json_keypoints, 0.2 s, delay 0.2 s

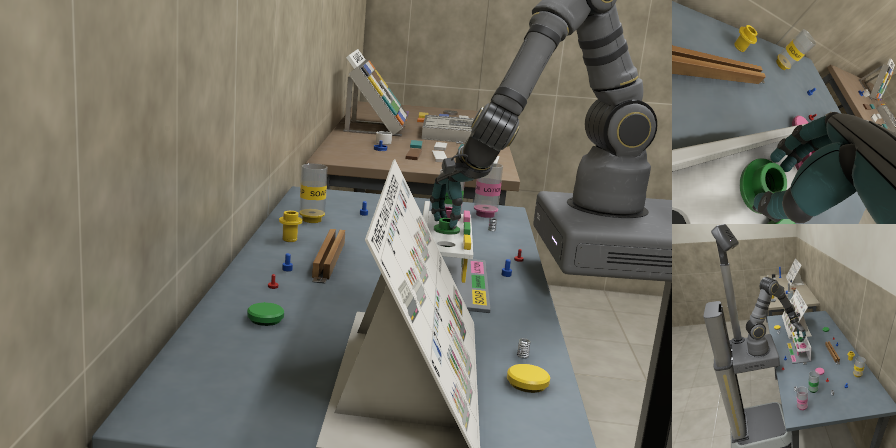R 372 95 124, -1 -1 -100, 42 -91 1, 31, tips 12 16 105, 20 59 105, 5 60 106. Base. Camera 528 1551 539, 3 -96 -29, -100 -5 6
{"arm": {"points": [373.5, 97.0, 244.1, 361.2, 118.7, 124.0, 382.8, 72.3, 124.3], "thumb": [12.4, 15.8, 104.8], "index": [20.3, 58.9, 105.5], "middle": [5.3, 60.1, 105.9]}, "base": [0.0, 0.0, 0.000]}

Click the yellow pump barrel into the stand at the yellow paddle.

{"arm": {"points": [421.6, 67.2, 272.4, 402.0, 96.1, 152.1, 439.3, 34.8, 152.7], "thumb": [12.4, 6.8, 104.8], "index": [20.3, 70.9, 105.4], "middle": [5.3, 71.1, 105.8]}}
